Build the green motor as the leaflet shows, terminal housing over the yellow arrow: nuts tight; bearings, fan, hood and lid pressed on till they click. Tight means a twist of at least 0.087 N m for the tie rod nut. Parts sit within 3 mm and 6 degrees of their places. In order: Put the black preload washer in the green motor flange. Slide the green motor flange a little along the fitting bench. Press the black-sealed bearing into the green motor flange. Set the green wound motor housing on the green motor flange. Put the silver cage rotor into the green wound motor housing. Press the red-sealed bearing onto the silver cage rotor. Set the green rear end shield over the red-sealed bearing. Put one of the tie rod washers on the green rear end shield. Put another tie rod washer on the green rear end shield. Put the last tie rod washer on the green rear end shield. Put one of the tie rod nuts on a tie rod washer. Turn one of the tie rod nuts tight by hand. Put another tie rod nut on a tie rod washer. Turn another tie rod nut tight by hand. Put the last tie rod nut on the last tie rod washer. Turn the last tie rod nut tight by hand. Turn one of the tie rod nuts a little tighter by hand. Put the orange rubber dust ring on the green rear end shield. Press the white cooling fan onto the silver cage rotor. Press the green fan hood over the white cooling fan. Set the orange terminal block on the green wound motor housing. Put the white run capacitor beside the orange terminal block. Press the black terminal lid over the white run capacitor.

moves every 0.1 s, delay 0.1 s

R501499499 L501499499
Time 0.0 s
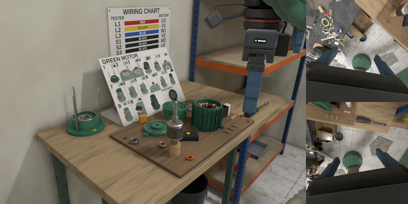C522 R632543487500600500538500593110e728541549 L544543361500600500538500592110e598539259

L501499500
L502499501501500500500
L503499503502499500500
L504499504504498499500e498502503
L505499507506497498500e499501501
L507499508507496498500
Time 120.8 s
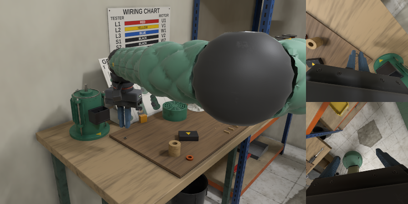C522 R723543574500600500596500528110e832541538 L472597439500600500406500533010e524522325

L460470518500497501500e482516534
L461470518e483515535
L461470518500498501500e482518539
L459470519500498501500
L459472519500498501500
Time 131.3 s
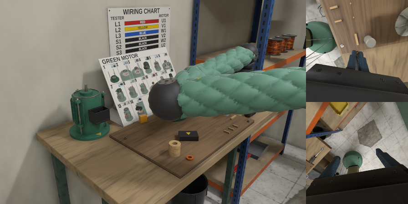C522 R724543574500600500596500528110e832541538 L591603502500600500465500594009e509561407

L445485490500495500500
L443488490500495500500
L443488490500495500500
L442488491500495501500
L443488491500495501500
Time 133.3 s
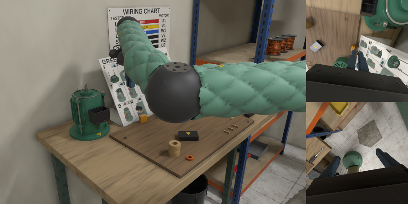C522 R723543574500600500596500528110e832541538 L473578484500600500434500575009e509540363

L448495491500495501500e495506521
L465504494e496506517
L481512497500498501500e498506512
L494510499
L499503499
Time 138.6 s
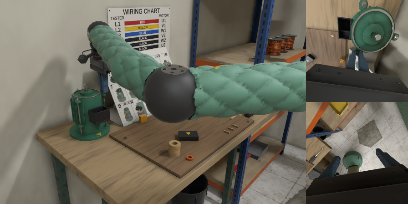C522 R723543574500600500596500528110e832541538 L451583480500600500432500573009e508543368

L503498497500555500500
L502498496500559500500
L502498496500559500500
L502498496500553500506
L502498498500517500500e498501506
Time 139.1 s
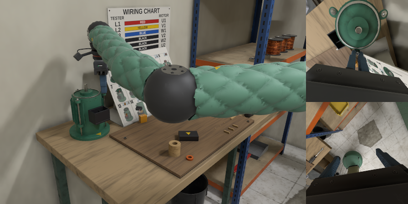C522 R723543574500600500596500528110e832541538 L451583479500600500504500600009e509542367

L502498500500474500500
L501497501500449500500
L501498501500442500500
L500498501500441500500
L500498501500445500492
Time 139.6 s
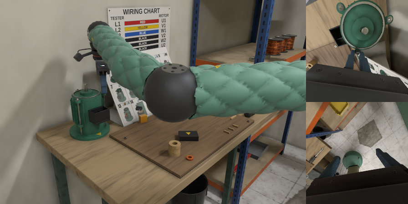C522 R723543574500600500596500528110e832541538 L451583479500600500468500595015e509542367

L501498500500479500500
L502498498500523500500
L503498497500552500500
L503498497500559500497
L502498497500559500500
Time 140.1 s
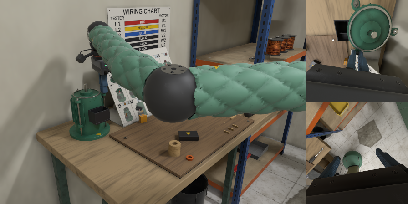C522 R723543574500600500596500528110e832541538 L451583480500600500459500591009e509542367

L502498497500557500506
L502498498500526500500
L502498499500483500500
L502498500500453500500
L501497501500442500500
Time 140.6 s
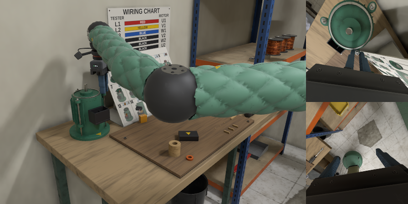C522 R723543574500600500596500528110e832541538 L451583479500600500513500599015e509542366

L500498502500441500500
L500498502500441500492
L501498500500470500500
L502498498500515500500
L502498497500547500500
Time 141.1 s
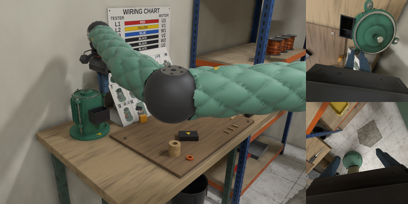C522 R723543574500600500596500528110e832541538 L451583480500600500430500572014e508543368

L502498497500558500500
L502498497500558500500
L502498496500558500497
L502498497500534500506
L502498499500490500500
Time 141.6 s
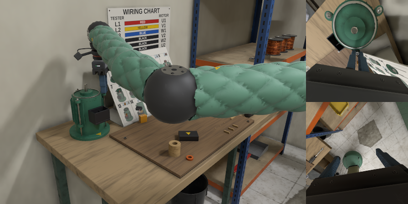C522 R723543574500600500596500528110e832541538 L451583479500600500516500599009e509543367

L502498500500456500500
L501498501500442500500
L500497501500441500500
L500498502500441500500
L501498501500462500492
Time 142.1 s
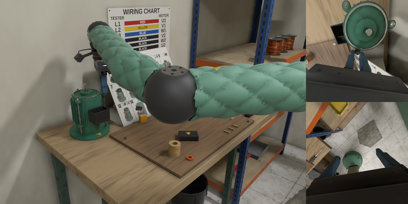C522 R723543574500600500596500528110e832541538 L451583479500600500457500590015e509543367

L502498499500506500500
L502497497500542500500
L502497497500557500500
L502497496500559500500
L502497496500558500497
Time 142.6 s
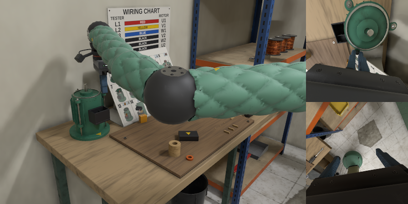C522 R723543574500600500596500528110e832541538 L451583480500600500471500596009e509543367

L501497497500539500506
L501497499500499500500
L502497500500462500500
L502498501500444500500
L501499502500441501500
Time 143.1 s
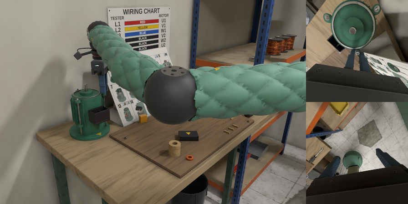C522 R723543574500600500596500528110e832541538 L451582479501600500502500600015e509543367

L500499502500441501500
L500498501500455500492
L501498499500496500500
L502498497500536500500
L502498497500556500500
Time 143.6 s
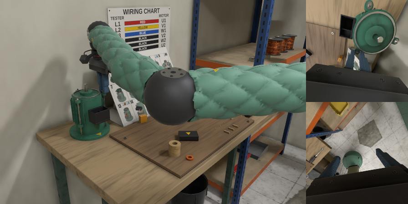C522 R723543574500600500596500528110e832541538 L451583480500600500434500575010e508544368

L502498496500559500500
L502498496500559500497
L501498497500552500500
L501498497500531500500
L501497498500512500500
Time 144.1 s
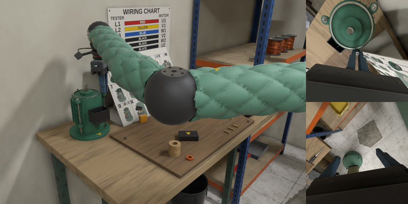C522 R723543574500600500596500528110e832541538 L451583479500600500525500597009e509543367

hold
L502497498500500500500
Le498500508
hold
Le498500509
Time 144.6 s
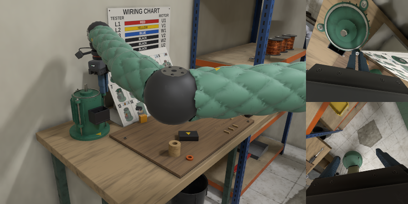C522 R723543574500600500596500528110e832541538 L451583479500600500536499593009e509543366

Le498501509
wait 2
L502497499500477500506
L502497500499455500500
L502497501499442500500
L501498501500442500500
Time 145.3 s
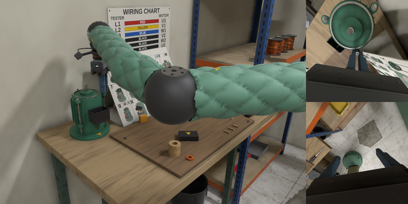C522 R723543574500600500596500528110e832541538 L451583479500600500507500600015e509543367

L500499501500441500500
L500499501500446500492
L501498500500483500500
L502498498500527500500
L502497497500553500500
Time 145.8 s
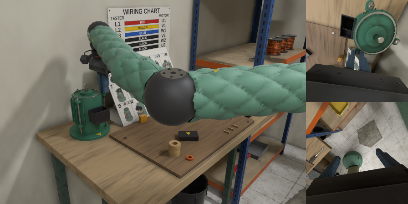C522 R723543574500600500596500528110e832541538 L451583480500600500431500572010e508544368

L502497496500560500500
L502497496501559500497
L501497496500555500506
L501497498500520500500
L502497500500479500500
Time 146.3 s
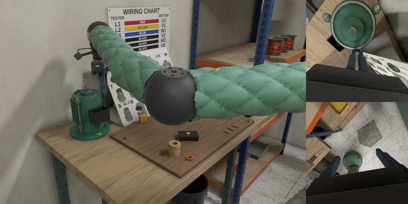C522 R723543574500600500596500528110e832541538 L451583479500600500520500598009e509544367

L502498501500450500500
L501499502500442500500
L500499501500440500500e498505509
L500498501500442500492
L501496500500475501500
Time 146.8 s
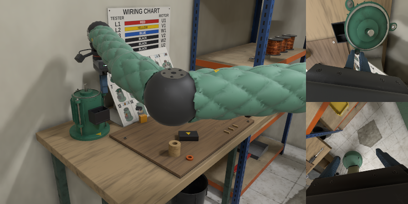C522 R723543574500600500596500528110e832541538 L451583480501600500450500587015e509544367

L502498499500520500500
L503499497500550500500
L503499497500559500500
L502498496500559500497
L502498496500558500506
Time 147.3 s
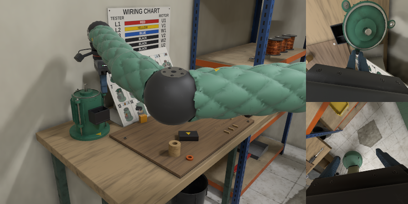C522 R723543574500600500596500528110e832541538 L451583479500600500476500597009e509544367

L502498497500529500500
L502498499500487500500
L502498500500455500500
L501498502499444500500
L501499502500441500500
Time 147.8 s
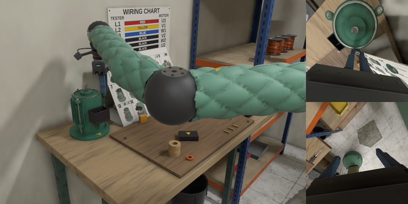C522 R723543574500600500596500528110e832541538 L451582479500600501496499600015e509543366

L500499502500441500500
L500497499500465500492
L502497498500510500500
L502497497500545501500
L502497496500558500500
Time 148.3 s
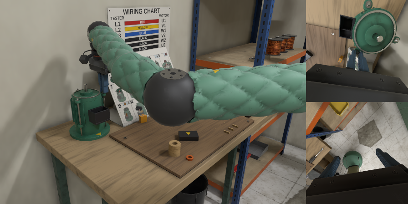C522 R723543574500600500596500528110e832541538 L451583480501600500437500578009e508545368

L502497496500559500497
L501497496500558500500
L501497497500536500506
L501497499500494500500e498503507
L501497500500459500500
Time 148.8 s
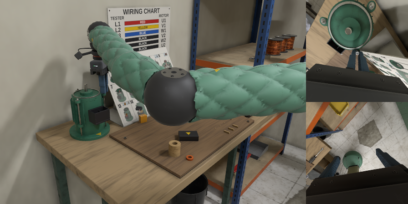C522 R723543574500600500596500528110e832541538 L451583479500600500525500597009e509544367

L501497501500444500500
L501499502500441500500
L501499502500441500500
L501498500500459500492
L501498499500502500500
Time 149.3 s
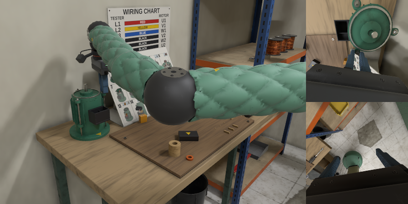C522 R723543574500600500596500528110e832541538 L451583480500600500440500580015e509544367

L502497497500539501500
L502498497500557501500
L502498497500560500500
L502497497500559500497
L502497497500544500506
